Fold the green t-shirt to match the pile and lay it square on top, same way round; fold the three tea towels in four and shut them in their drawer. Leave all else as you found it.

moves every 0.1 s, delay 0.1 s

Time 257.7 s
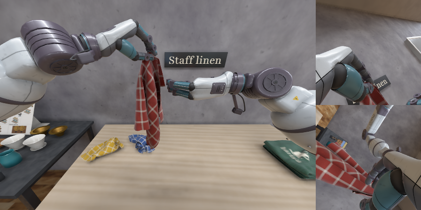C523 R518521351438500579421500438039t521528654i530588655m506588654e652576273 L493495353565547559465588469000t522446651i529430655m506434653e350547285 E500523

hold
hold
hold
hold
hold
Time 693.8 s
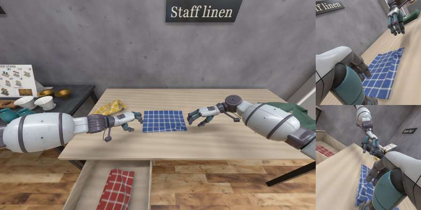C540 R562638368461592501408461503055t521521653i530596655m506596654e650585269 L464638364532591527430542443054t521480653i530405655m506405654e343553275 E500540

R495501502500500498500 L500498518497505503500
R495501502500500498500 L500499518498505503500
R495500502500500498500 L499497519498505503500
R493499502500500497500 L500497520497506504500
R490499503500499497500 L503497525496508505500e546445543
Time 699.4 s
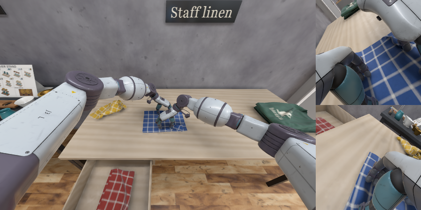C540 R513658378500600501400500497055t521520653i530595654m506596654e618591303 L512658413500600500400500496055t521480654i530404654m506404654e430553334 E500540

Rt502500500i499501501
Rt502500500
R501506500i500502501 L500505500500500500500
R501506501500500499500
Lt500501500i500498501
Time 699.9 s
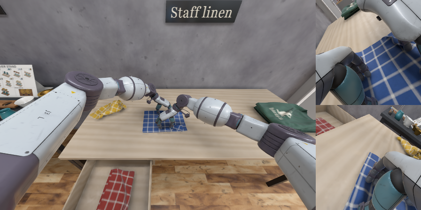C540 R513658378500600500400500496054t523520653i530595655m506595654e617591304 L512658413501600500400501496054t521479653i530405654m506404654e430553334 E500540

R501505501 L500505501
Rt499500500
Ri500503500
Lt501500500
Li500497500
Lt501500501
R501505500500500500500t499500500 L500505500500500500500
R501505500500500501500 L500505500500500499500
R501506501500500501500 L499506500
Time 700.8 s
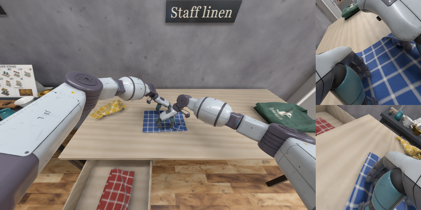C540 R513658378500600500400500497055t522521653i530596655m506596654e618591303 L512658412501600500400501496055t521480653i530403655m506404654e429554334 E500540

Rt499499500
Li500501500
R500505500t498499499 L500506501t501501500
Ri501501499
Rt498499500 Lt501501500i500502500
R501505501 Lt501501500
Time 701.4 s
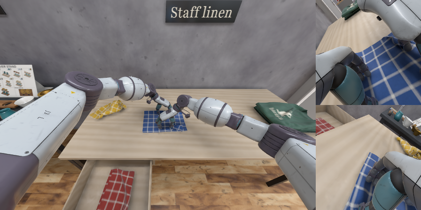C540 R513658378499600500400499497056t522520652i530596654m506596654e618591303 L512658413501600500400501496056t521480653i530403655m506404654e430554334 E500540

hold
Ri500500501 Li500501499
hold
Ri499499500
Ri499499500
L499505500500500500500
R500506501500499499500
Rt498499501 Li500500501
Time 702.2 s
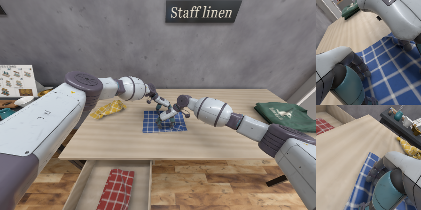C540 R513658378500600500400500497055t521520653i530596654m506596654e618591303 L512658413500600500400500496054t521479653i530405654m506404654e430553334 E500540

L500506501
hold
Rt499499500
R501505501 L499506500i500499500
hold
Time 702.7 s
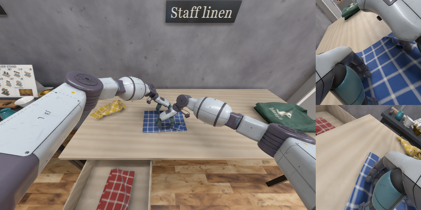C540 R513658378500600500400500496055t521520654i529596654m506595654e617591303 L512658413501600500400501496055t521480653i530405655m506404654e430554334 E500540

hold
Rt500501500i500499501 Lt501500500i500501500
Rt501503499i500498500m500499500 Lt501497500i500502500
R501506501t502517497i500490498m500495499 Lt501483498i500511499m500505500
Rt503529494i500482497m500490498 Lt502470494i500519496m500509498
Rt503533491i500478495m500488497 L500505501t503463490i500524494m500513497
Rt502524493i500482496m500489498 Li500518495m500512497
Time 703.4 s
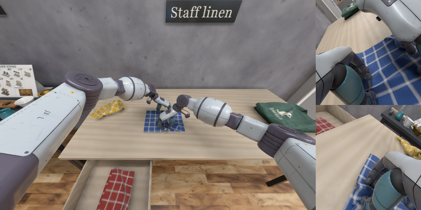C540 R513658377500600500400500496015t524547648i530579652m506586652e617591303 L512659412501600500400501496013t523452648i530423651m506414652e429554334 E500540

Rt500508499i500491499 L500503501t501493498i500508499m500507500
R501503500t499497503i500498501m500497501 L500503500t500503502i500502501
R501505499t499492504i500501502m500499502 L500504499t499508504i500499502m500500502
Rt499491504i500502502 L500506500t499510504i500497502
Rt499492503m500499501 Lt499509504
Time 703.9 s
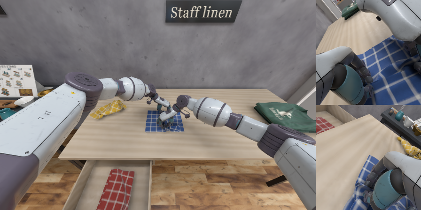C540 R513658378500600501400500496009t523547650i529574652m506579653e617591303 L513659413501600500400501496009t523453650i530427652m506421652e430554334 E500540

R501507500t499494502i500503501m500499501 Lt499506502i500496502m500500501
Ri500503501 Lt499505502
Rt499493502i500505502m500501501 Lt499507502i500494502m500498501
R502506500t499488502i500509502m500506501 Lt499511502i500490502m500495501
Rt499484502i500513502m500509501 Lt499514502i500487502m500492501
Rt500485502i501513502m500509501 Lt500514502i500488502m500493501
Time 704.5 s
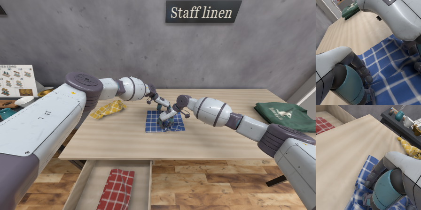C540 R513658378500600501400500496021t521539652i529578653m506582654e618591303 L513658413501600500400501496022t521462652i530421653m506417654e430554334 E500540

Rt500487502i501512502m500507501 L499507500t500513502i500489502m500494501
Rt500489501i501511501 L499507500t500511501i500490501
R500506500t500491501i500510501m500503500 L499506501t500510501i500491501
Rt500498501i500504501m500501500 Lt501503501i500497501
R501506501t500503500i500501500 Lt501498500
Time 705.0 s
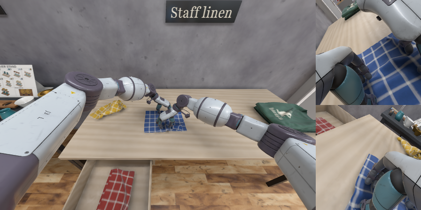C540 R513658378500600500400500496042t521527653i530588654m506589654e618591303 L513658413501600500400501496040t521472653i530412655m506411655e430554334 E500540

Rt501517497i500491498m500494499 Lt502484497i500509498m500505498
R501506501t503530491i500482495m500490497 Lt503470492i500518495m500510497
Rt504537487i499476493m501487496 L499506501t504463487i500524492m500513496
Rt503527490i499482495m501489497 Li500519494m500511497
Rt502515495m500493499 L499503500500500501500t501484494i499513496m500507499
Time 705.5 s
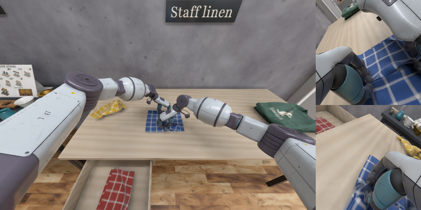C540 R514658377500600500400500496001t523554647i529573651m506577651e617591303 L512659412501600500400501496001t524446647i530426651m506423651e429554333 E500540

R500504499t502511496i500489497 Lt501490497i499510498m500504500
Rt501507498i500491498m500496500 L500505500t500495499i500507499m500502501
R500506500t500501501i500494499m500498501 Lt500500501i500505500
Rt500496502i500497500m500500501 L499506500t499504502i500502500m500500501
Rt500494503i501499501m500500501 Lt499505503i500500501
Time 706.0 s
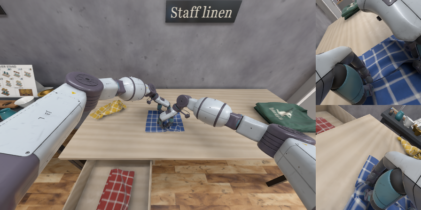C540 R513658378500600500400500496001t522552649i529572652m506575653e617591303 L513658413501600500400501496002t523448649i529427652m506425653e430554334 E500540

Ri501500501 L499507500t499505502
Rt500494502i500502501m500501501 Lt499505502i500498501m500499501
Rt499492502i500505501m500503501 Lt499508502i500496501m500498501
Rt499489503i500507502m500505502 Lt499511503i500494502m500496502
R501506500t499489502i500508502m500505501 L499506500t500511502i500493502
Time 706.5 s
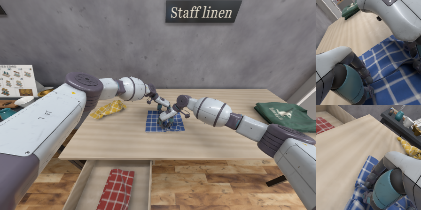C540 R513658378500600501400500496009t522546651i530573653m506576653e617591303 L513658413501600500400501496008t522454651i529427653m506424653e430554334 E500540

Rt500489502i500508502 Lt500512502i501493502m500496501
Rt500489502i501508502m500504501 Lt500511502i501493502
Rt500490502i501508502 Lt500509502m500497501
R501506500t500494502i500505502 L499506501t500504501i500496501m500499501
Rt501501500i500502500m499500500 Lt500498500i499500500
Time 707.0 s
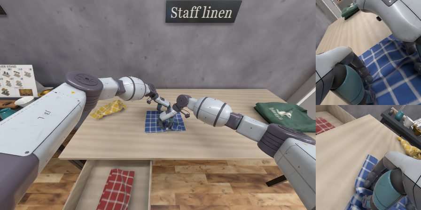C540 R513658378500600501400500496023t521536653i530578654m506580654e617591303 L512658413501600500400501496022t521463653i530422654m506420655e430554334 E500540

Rt502518495i500491497m500494498 Lt502485496i500509497m500505498
R501506500t504532489i500481494m500489496 L499506501t503474492i500516495m500509497
Rt505535486i499478492m501488496 Lt504468487i500520492m500511495
Rm501491497 Lt503473488i499518493m500509497
R501505500i499483493 L500504500t503473488i499518493m501508497
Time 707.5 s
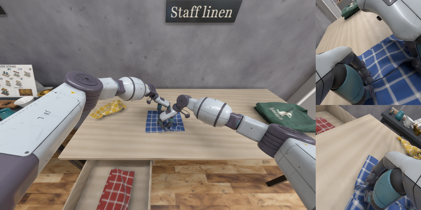C540 R513658377500600500400500496000t522552649i529570652m506572652e618591303 L512658412501600500400501496002t523450650i530430652m506426652e430554334 E500540

Rt504524489i500482493m500492497 Li499519493m501508497
Rt504525489i500481493m500491497 L500505501t503471487i500520492m501509497
R500506501t504525488i500480492 L500506500i500521491m500510496
Rt504526488i500479492m501490496 L500506500t503470486i499521491m500510496
Rt504527487i500479491 Lt503470486i497521491m500511496
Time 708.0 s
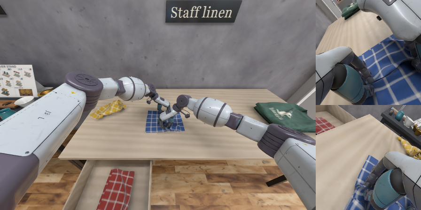C540 R513658378500600500400500496000t522552649i530570653m506571653e617591303 L512658413501600500400501496001t523450651i532430653m506428653e430554334 E500540

hold
Ri498479491m500490496 Lt504469486i499522491
Rt503528487
R501506500 L500507501t504468485m501510495
Li498523490m501511495
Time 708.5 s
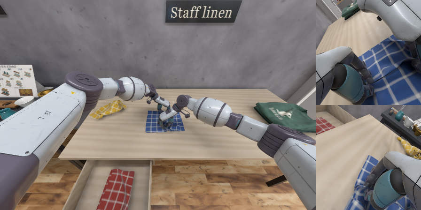C540 R513658378500600500400500496000t522552650i529570653m506571653e617591303 L512658413501600500400501496000t523450651i532431654m506429653e430554334 E500540

Rt504529487i500478491m501490496
Lt503467484
Rt504529486m501489495 Li492520491
Rt503530486i496478490m500488495 Li491519491
hold
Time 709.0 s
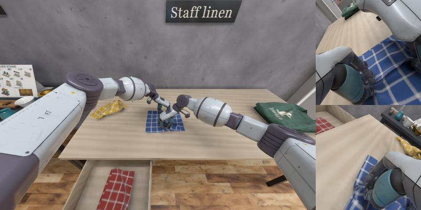C540 R513658378500600500400500496000t522552650i531569654m506570653e617591303 L513658412501600500400501496000t519450651i528432653m506431653e430554334 E500540

Ri498477490 Lt507467485i500523490m500510496
hold
hold
Rt507531485 Lt506466484m501511496
Ri502476489
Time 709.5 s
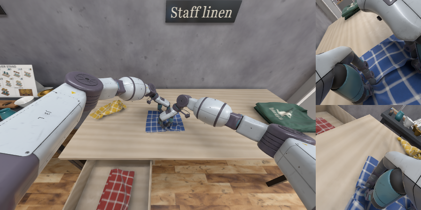C540 R513658378500600500400500496000t519552650i527570654m505569654e617591303 L513658413501600500400501496000t522450652i536434653m506432653e430554334 E500540

hold
Lm501511495
Ri493480490
R501503499i491482491m501488494 L499505500
R501499499i490483492 L499500500
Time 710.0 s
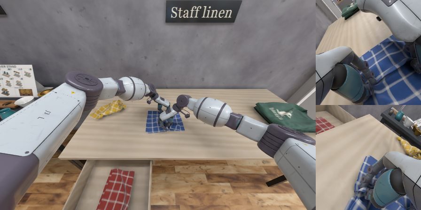C540 R513658378500600501400500496000t520554650i537566653m505569654e617591303 L513658413501600500400501496000t522449652i537434653m506432653e430553334 E500540

R501491500i492481492m502488495 L499492500e494499500
R501483501499501500500i498478490 L499483501t505466483e492495499
R500476500m502487494 L499477501e493488500
R500474499i498478489m501486493 L500474499
R500475499t510530486 L500475498
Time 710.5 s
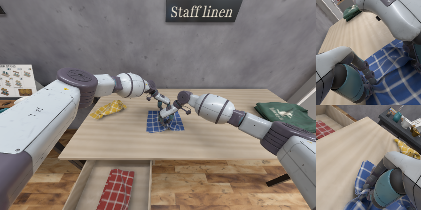C540 R514648377500600500400500497000t516554650i530567654m506571655e619587303 L512649412500600500400500496000t522449652i537434654m506433653e426548333 E500540

R500473501 L500472501500500501500
R500474500i496479490 L500473500
R500474499e504486503 L500474499499501500500
R500472499500501500500 L500472499
R499471499m501485493 L500471499500501500500
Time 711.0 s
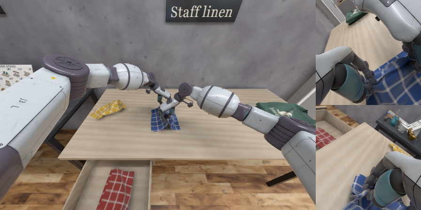C540 R514633377500600500400500497000t515555650i530566653m506571655e622580305 L512634412500600500400500497000t522449652i537434654m506433653e423538333 E500540

R498473498 L500472498
R498473498499501500500i499478490 L499473498
R498476497 L499476497499501500500
R497479495e502489502 L498479496
R495482492t510531485i497478489e503490501 L497482492500501500500
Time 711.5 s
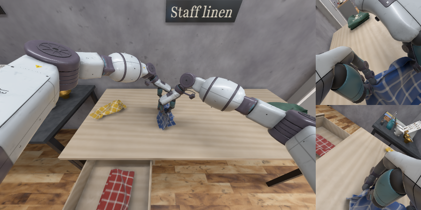C540 R513620376500600499400500498000t516555650i532566654m506571655e623575306 L512620410500600500400500498000t522449652i537434654m506433653e420528331 E500540

R492484486500501500500m501484492e504492500 L493484486500501500500
R489487481 L490487481
R489489480500501500500 L489488480
R490492483 L491491483500501500500
R493495487 L493496487
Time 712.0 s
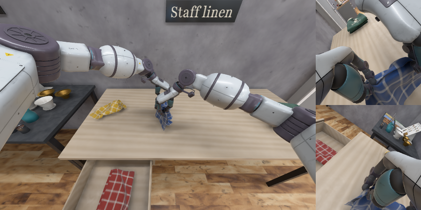C540 R508612367500600500400500500000t516555650i532566654m505571655e625572306 L507613401499600501400499500000t522449652i537434654m506433653e411520328 E500540

R496498492 L496498492
hold
hold
hold
hold
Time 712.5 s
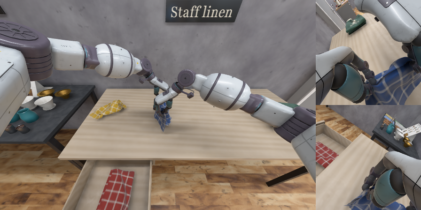C540 R506612365500600499400500500000t516555650i532566654m505571655e625572305 L506612399499600500400499500000t522449652i537434654m506433653e408518326 E500540

hold
hold
hold
hold
hold
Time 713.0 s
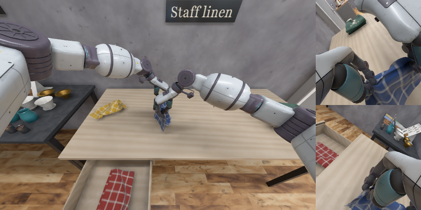C540 R506612365500600499400500500000t516555650i532566654m505571655e625572306 L506612399499600500400499500000t522449652i537434654m506433653e408518326 E500540

hold
Lt504469485i492519491m500508496
Lt502487494i493508496m500498499
Lt500511500i494489500m500486501
Lt501521502i496482501m500482502
Lt501524502i497481501m500484501
Lt500514502i499489501m500493501
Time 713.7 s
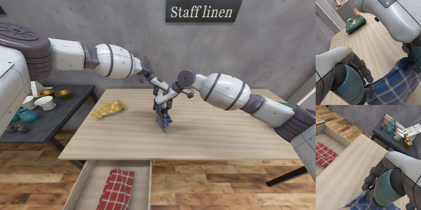C540 R506612365500600499400500500000t516555650i532566654m505571655e625572306 L506612399499600500400499500030t521466653i530417655m506415655e408519327 E500540

Lt500504500i500497500m500499500
Li500501500
Lt500499500i500501500
hold
hold
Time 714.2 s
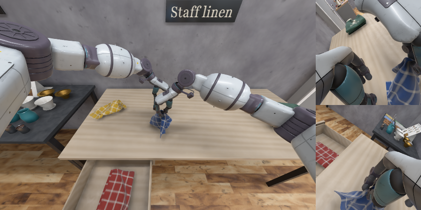C540 R506612365500600499400500500000t516555650i532566654m505571655e625572306 L506612399499600500400499500036t521470653i530414655m506414655e408519327 E500540

hold
hold
hold
hold
hold
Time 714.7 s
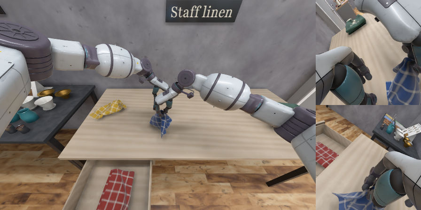C540 R506612365500600499400500500000t516555650i532566654m505571655e625572306 L506612399499600500400499500036t521470653i530414655m506414655e409519327 E500540

hold
hold
hold
hold
hold
